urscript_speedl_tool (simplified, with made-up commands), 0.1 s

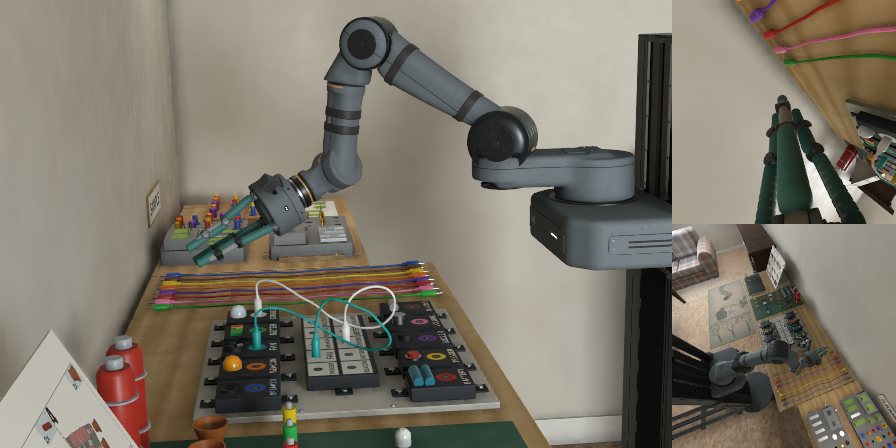R -256 413 1685, -84 44 -32, 43 90 9, 23. Camera 515, -1 21 98, 100 3 0

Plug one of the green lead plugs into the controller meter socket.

speedl(in_tool([0.042, 0.106, 0.107, 0.09, 0.52, 0.13]), a=5)
rq_move(209)
